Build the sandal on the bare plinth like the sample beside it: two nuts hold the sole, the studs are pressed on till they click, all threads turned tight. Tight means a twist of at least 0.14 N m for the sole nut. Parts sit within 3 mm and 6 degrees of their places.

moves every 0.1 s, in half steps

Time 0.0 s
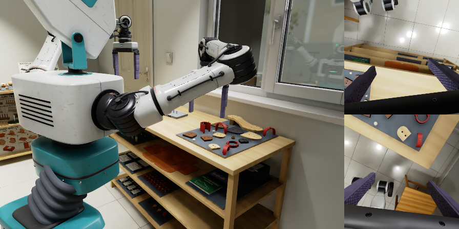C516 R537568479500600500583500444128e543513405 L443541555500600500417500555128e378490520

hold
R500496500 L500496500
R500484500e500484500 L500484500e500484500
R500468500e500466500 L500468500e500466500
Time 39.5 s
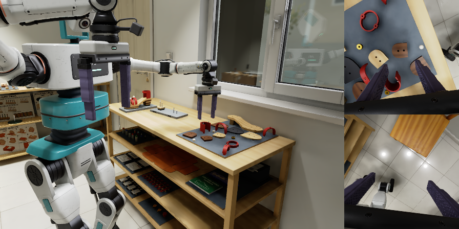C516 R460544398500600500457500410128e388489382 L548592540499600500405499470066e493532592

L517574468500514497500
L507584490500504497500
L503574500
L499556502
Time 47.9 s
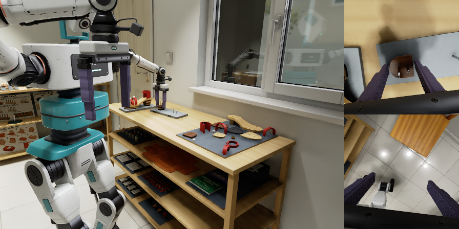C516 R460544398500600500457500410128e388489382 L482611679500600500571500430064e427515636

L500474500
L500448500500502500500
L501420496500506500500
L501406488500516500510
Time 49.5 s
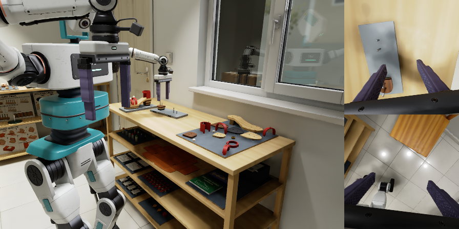C516 R460544398500600500457500410128e388489381 L488590648500600501432501427074e415507635

L510502447499576502500e503510502
L510502447499576502500
L509502449498574499500
L508502451498570499500
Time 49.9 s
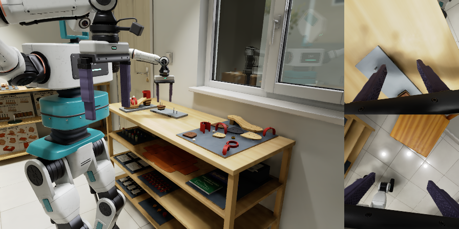C516 R460544398500600500457500410128e388489381 L490591635500600500402500483074e416509635

L506502459500560500500
L506502466499550502500e512506501
L504502475499536502500e509510502
L503502482500524500500
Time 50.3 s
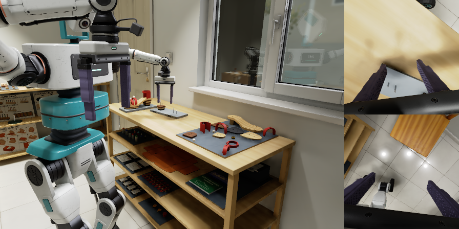C516 R460544398500600500457500410128e388489381 L491591628500600500402500521074e418510636

L502500491500512500500
hold
hold
hold
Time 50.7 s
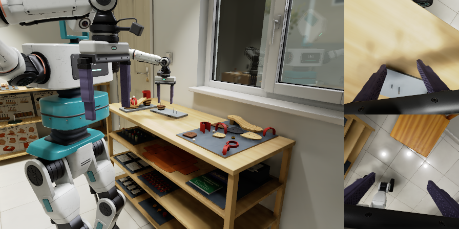C516 R460544398500600500457500410128e388489381 L492591627500600500404500526074e418510636

B504500496
B514500484
B528499468
R504504495 L506502495 B541498453
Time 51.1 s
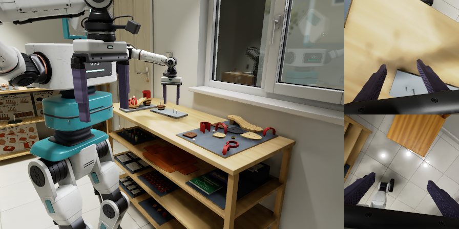C516 R460543390500600500452500413128e387489379 L506591616500600500405500532074e429510631

R502504494 B551497442
B557497435
R498500499 B558497432
B556497434
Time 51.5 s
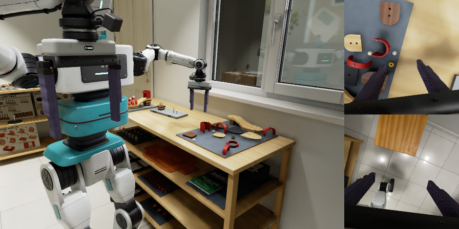C516 R456544365500600500435500424128e383489369 L547592577500600500414500550074e473510609

B551497441
B541498452
B529498466
R499498504 B514499482
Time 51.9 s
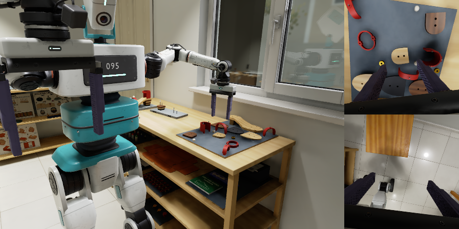C516 R451544349500600500426500433128e378489362 L568592547499600501421499561074e503510585

L496498505
hold
R500498503
hold
